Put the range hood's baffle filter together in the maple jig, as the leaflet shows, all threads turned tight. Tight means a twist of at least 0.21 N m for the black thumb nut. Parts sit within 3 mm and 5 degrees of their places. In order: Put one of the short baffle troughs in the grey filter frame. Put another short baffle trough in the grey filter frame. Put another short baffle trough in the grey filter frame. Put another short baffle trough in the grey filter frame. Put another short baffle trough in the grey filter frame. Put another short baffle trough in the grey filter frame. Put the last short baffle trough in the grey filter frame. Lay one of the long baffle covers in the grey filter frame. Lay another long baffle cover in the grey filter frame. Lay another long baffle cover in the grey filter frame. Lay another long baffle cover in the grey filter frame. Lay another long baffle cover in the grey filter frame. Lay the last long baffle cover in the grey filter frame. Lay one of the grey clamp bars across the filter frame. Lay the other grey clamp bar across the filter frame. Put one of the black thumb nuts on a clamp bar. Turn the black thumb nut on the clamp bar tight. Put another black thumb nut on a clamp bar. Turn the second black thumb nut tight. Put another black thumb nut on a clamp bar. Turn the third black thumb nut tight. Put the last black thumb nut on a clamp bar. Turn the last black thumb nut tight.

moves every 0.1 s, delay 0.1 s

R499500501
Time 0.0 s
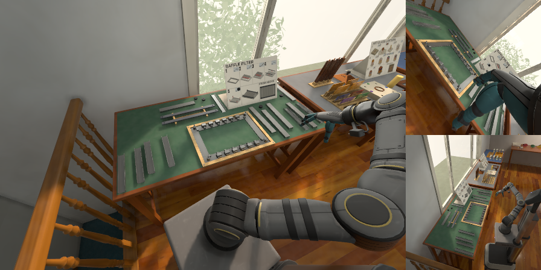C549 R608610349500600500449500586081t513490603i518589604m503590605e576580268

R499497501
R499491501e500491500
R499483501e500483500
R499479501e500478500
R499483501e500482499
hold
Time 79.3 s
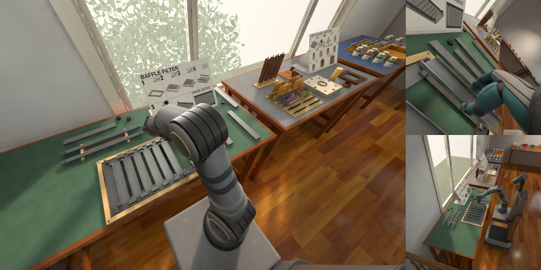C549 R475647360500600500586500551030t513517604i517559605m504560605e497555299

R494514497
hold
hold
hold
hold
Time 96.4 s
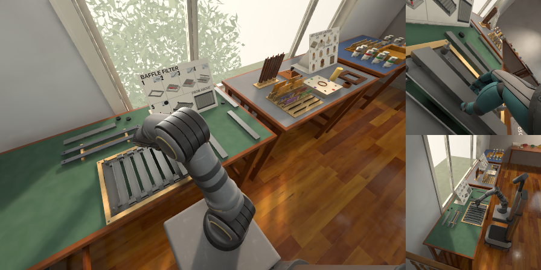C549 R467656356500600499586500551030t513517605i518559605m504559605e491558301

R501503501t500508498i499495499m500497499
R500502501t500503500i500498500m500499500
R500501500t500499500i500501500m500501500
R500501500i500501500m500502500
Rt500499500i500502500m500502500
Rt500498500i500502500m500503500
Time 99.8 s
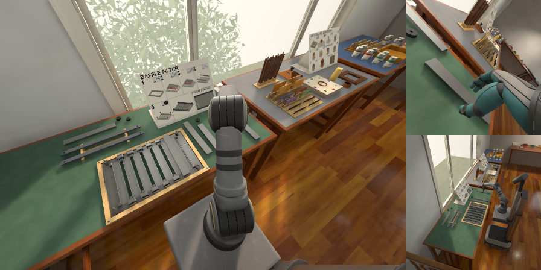C549 R553646407500600499586501551042t513512605i518567606m504567606e517564322

R513518508
R504513503
hold
hold
hold
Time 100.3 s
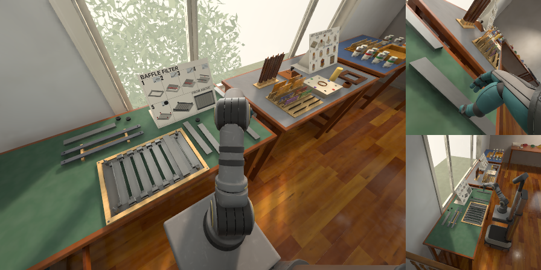C549 R560652411500600500586500551042t513512605i518567606m504567606e520569327

hold
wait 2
R500504500500499499500
R500509500
R500515500
R500518500
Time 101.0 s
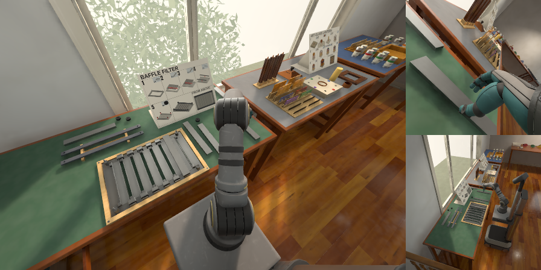C549 R560653410501600500586500552042t513512605i518567606m504567606e520570328

R500517500
R499515500t500504500i500497500m500497500
R499511500t500507500i500495500m500494500
R499508500i500495500
R500504500t500506500i500494500m500494500
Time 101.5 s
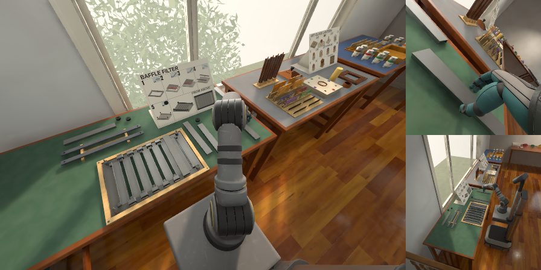C549 R560659410501600500586499552037t513515605i518565606m504564606e519572330

Rt500501500i500494500m500497500
Rt500502499i500498499m500499499
Rt500507498i500497499m500498499
Rt500513497i500495499m500497499
hold
R500499500t501510498
R500492500
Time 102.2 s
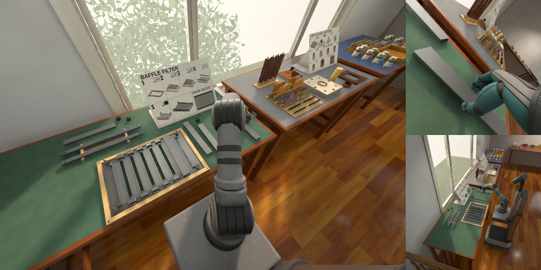C549 R560660410501600500586499552030t513518604i518561605m504561605e519573330

R499482499500500501500
R495468497500497501500
R487459495500491501500
R471461489500478500500
R455469482500464500500
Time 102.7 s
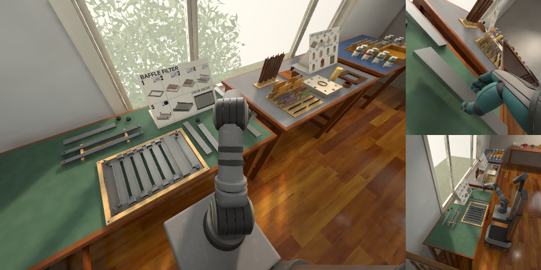C549 R558653410500600500584500554030t513519604i518561606m504561605e520568326

R442481477500454500500
R437490474500449500500
R434496472500447500500
R434499471500446500500
R434500470500446500500
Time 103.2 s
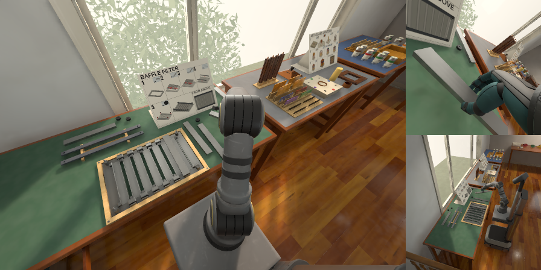C549 R538645401500600500541500591030t513519604i518561606m504561605e522556311

R435500470500446500500
R436499469500446500500e547502484
R436497468501445501500e552509490
R437495467501445502500e554516496
R438494466501445502500e552521502
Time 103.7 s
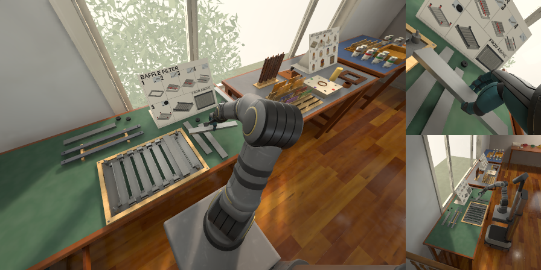C549 R512646389501600498470502595030t513519604i518561606m504561605e535554303

R439495464501446502500
R441495463501446502500
R441496461500446502500
R442497460500445502500
R442498458500445501500
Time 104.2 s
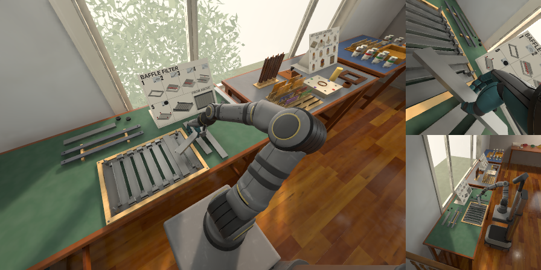C549 R488645374501600500413501550030t513519604i518561606m504561605e551563306

R443499457500446501500
R445501457499448501500
R449503459499451501500
R456509464499457501500
R464515470500465500500
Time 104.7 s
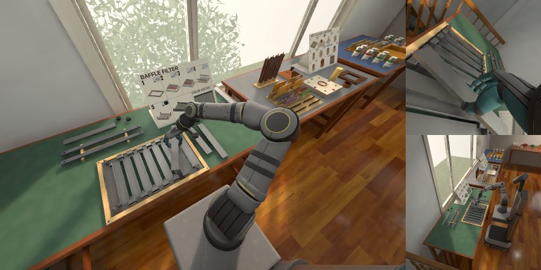C549 R466645357500600500402500479030t513519604i518561606m504561605e551574322

R476519480500477500500
R487519489
R495513496500495500500
R499507499
Ri499493499
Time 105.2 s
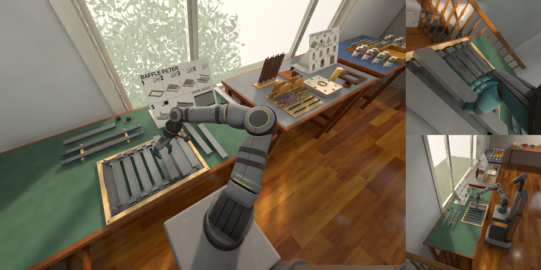C549 R456652349500600500414500449030t513519604i518561606m504561605e543581331

hold
hold
hold
hold
R500500500499499501500
R501501500
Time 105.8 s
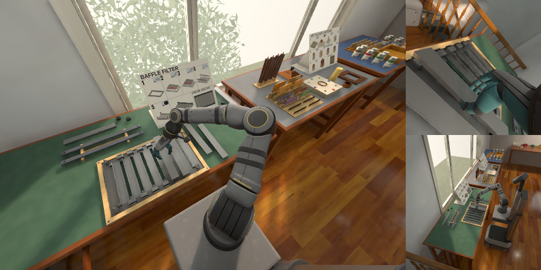C549 R456652350500600500414500449030t513519604i517561606m504561605e543582331

R501504500
R501507500499499500500
R500508500
R500508500
R500506500
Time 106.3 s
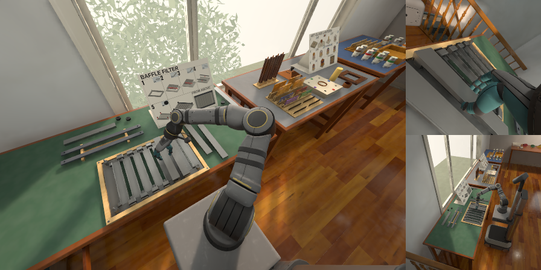C549 R456654349499600499415499448030t513519604i517561606m504561605e543583332

R500505500
R500504500
R500503500t500507499i500495499m500497499
R500502500t500502500i500498500m500499500
Rt500499500i500501500m500501500
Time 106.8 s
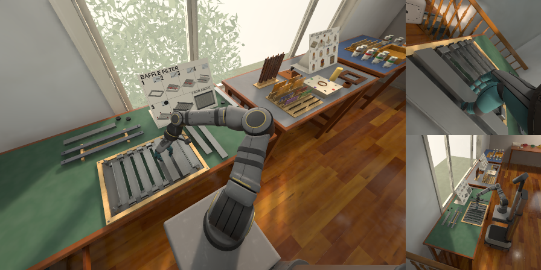C549 R457657349500600499415499448030t513518604i518561606m504561605e543584332

Rt500499500i500502500m500502500
Rt500499500i500502500m500502500
Rt500499500i500502500m500502500
Ri500501500m500501500
Rt500499500
Rt500498500
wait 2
R500491501
R502481502t501496500i500502500m500502500
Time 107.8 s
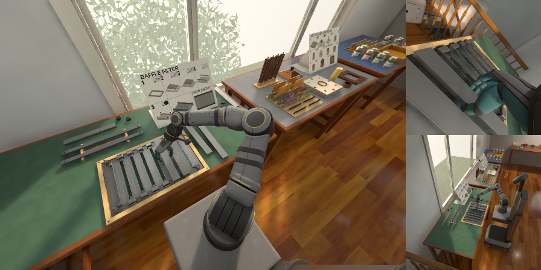C549 R456657349500600499415499448035t513516604i518564606m504564606e543584333

R510471506t500494500i500504500m500504500
R521467512t500497500m500503500
R539472522500501500500
R554481530
R566490536e532507484
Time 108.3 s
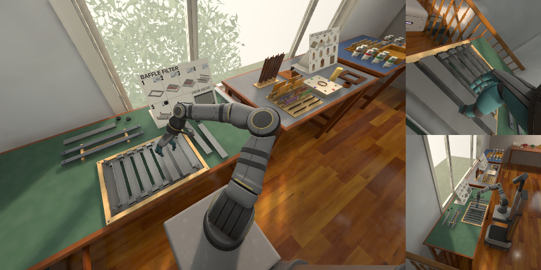C549 R462647353499600499415499448043t513512604i518567606m504567606e547581329

R572495539500501500500e529511487
R574498541501501499500e526513489
R574500541
R573502540
R569504538500501499500
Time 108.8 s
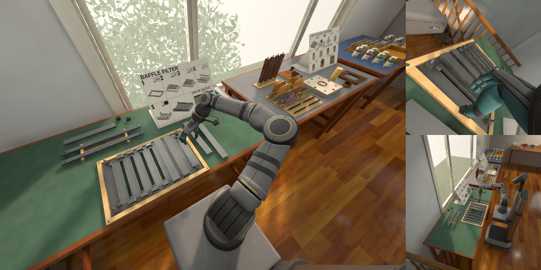C549 R489645368499600500414499449043t513512604i518567606m504567606e558585324

R559510532
R547516525
R530520516
R516519509
R506514504
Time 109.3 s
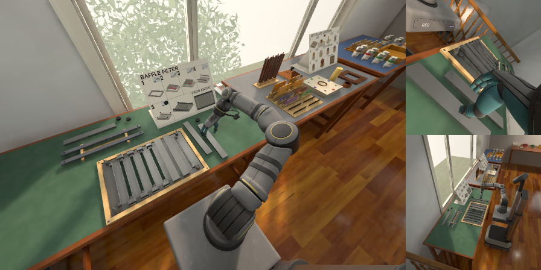C549 R511649380499600500413499450043t513512604i518567606m504567606e561590324

hold
hold
hold
hold
hold
R500500500
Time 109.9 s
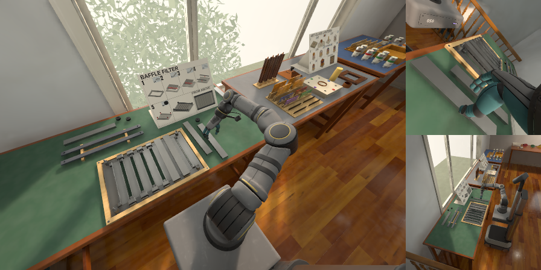C549 R513652381500600500413500450043t513512604i518567606m504567606e561592325

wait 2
R500504500
R499509500
R499514500
R499517500
R500517500
R500515500t500504500i500497500m500497500
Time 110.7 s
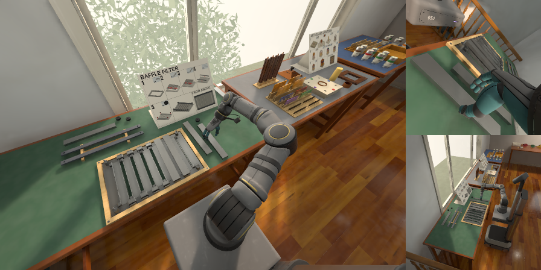C549 R513656381500600500413500450043t513512604i518567606m504567606e561593325

R500511500t500506500i500494500m500494500
R500507501
R500504501t500505500i500493500m500494500
Rt499504500i500493500m500494500
Rt499500500i500497499m500499499
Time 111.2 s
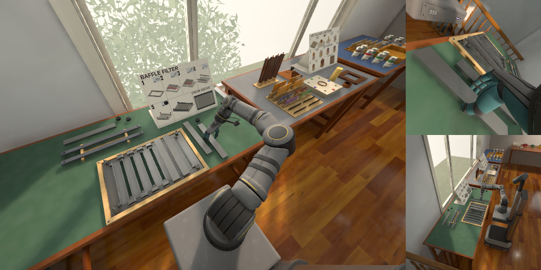C549 R513660381500600500413500450032t513517605i518561606m504561606e561595326

Rt500505499i500496499m500499499
Rt501510498i500495498m500498499
Rt501511498i500494499
R500499500t501511498i500493499m500496499
R499492499
R499483499e502494495
R496470498e501489494
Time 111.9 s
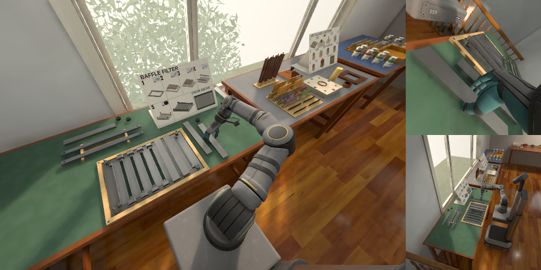C549 R513660381500600500413500450030t513517604i518559606m503560605e561595326

R492462496
R477462488
R462468479
R447479471500500500500
R439489466
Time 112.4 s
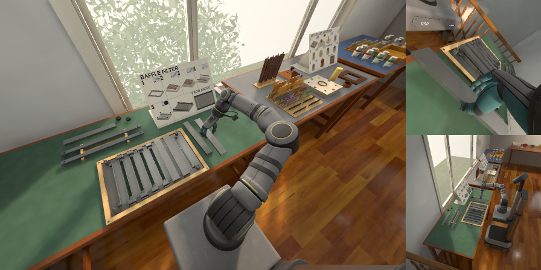C549 R505647376500600500413500450030t513517604i518559606m503560605e560587323

R434495463
R432498462e485489505
R431499462
R432500462
R432500462
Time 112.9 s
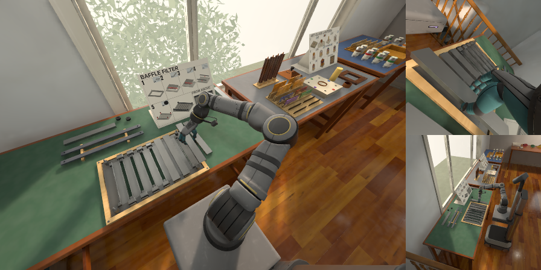C549 R482645364501600500413501450030t513517604i518559606m503560605e556582324

R432500462500499501500
R435502464
R440504466
R451510472
R462515479
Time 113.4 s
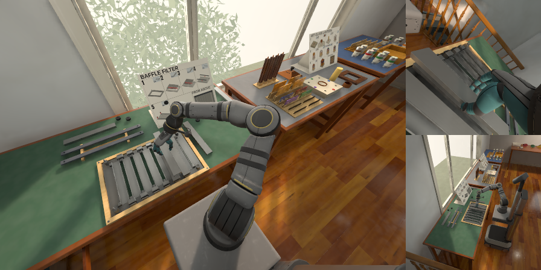C549 R454646348501600500414501449030t513517604i518559606m503560605e540578330

R477518487
R488518493
R496513497
hold
hold
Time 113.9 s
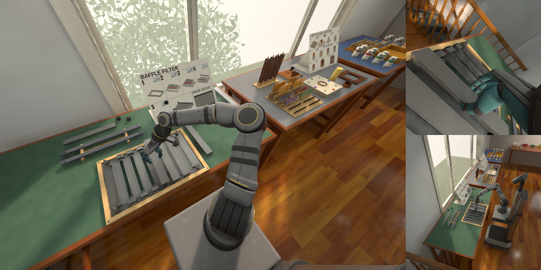C549 R446652343500600500414500449030t513517604i518559606m503560605e536580333

R500500501
hold
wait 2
R500500500499500499500
R500502501498500499500
R500505501
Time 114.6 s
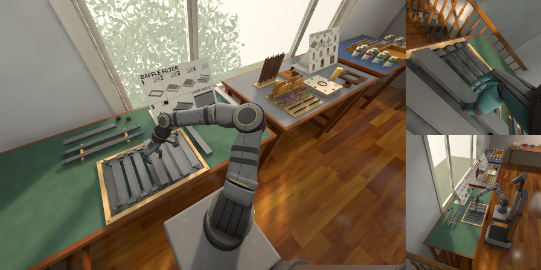C549 R446652344500600500414500449030t513517604i518559606m503560605e535580333

R500507500
R500508500
R500507500t502511498i499493498m500497499
R501506500
R501504500500500499500
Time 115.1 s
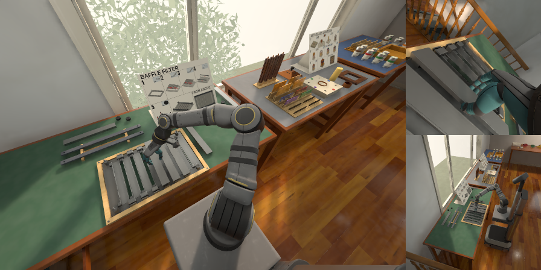C549 R446655344501600498414500449030t513517604i518559606m503560605e535582334

R501504500
R500503500t501508499i500495499m500498500
R500502501t500503500i500498500m500499500
R500501501t500499500i500501500m500501500
Rt500499500i500501500m500501500
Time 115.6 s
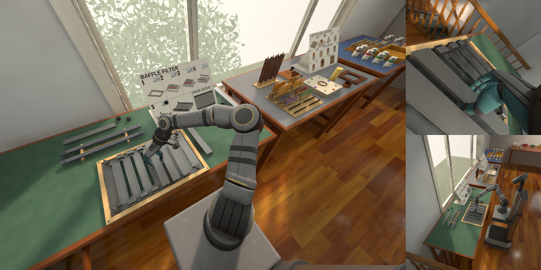C549 R446657343502600498414501449030t513517605i517560606m503560605e534582334

R500501500t500498500i500502500m500502500
Rm500502500
hold
Rt500498500
hold
Rt500497500
hold
Rt501497500
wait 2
R501491501t501497500
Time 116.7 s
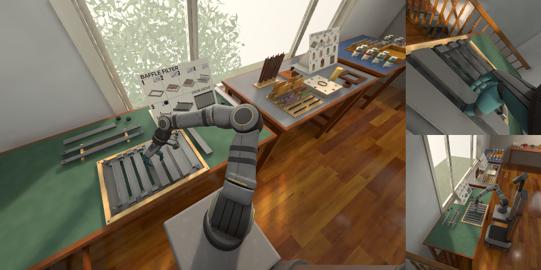C549 R446657343502600499414501449035t513515604i518562606m503563606e534582334

R502481502t501494500i500502500m500502500
R508470507t500492500i500506500m500504500e512493493
R517466515t499495500i500505500e516494492
R531470528500499501500t499500500
R545479541t499503500
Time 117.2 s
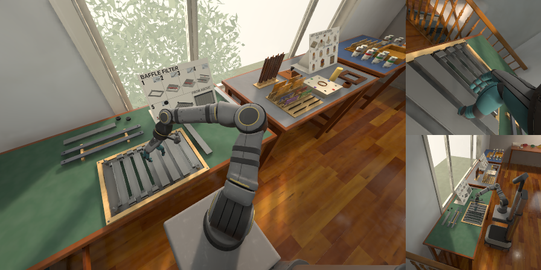C549 R449648346502600499414501449045t513509604i518567606m503566606e537580332

R555489550500498501500
R560496554
R562499556500498500500
R562500556501498500500
R560501554
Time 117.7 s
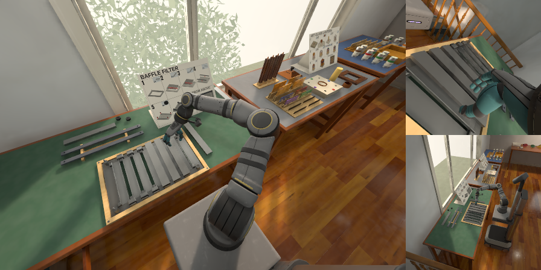C549 R470645366500600499415499447043t513511604i518567606m503567606e546584331

R557504551501499500500
R549510543500499500500
R539516535
R525520523
R513520512e500515505
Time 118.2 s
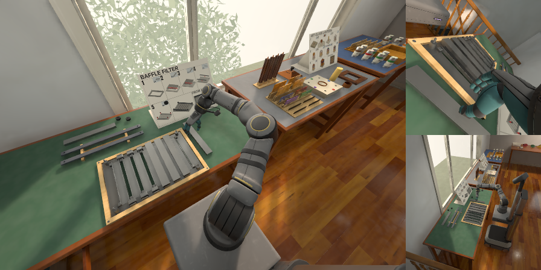C549 R491649385499600499416499446043t513511604i518567606m503567606e548592334

R505514505
hold
hold
hold
hold
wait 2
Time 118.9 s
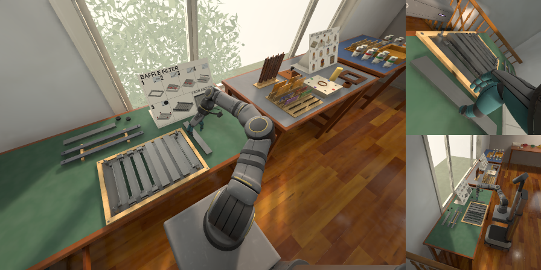C549 R492652386500600499416500446043t513511604i518567606m503567606e548595334

R499504499501500500500
R499508498
R499514498
R500517499
R500517500
R500514500t500503500i500497500m500497500
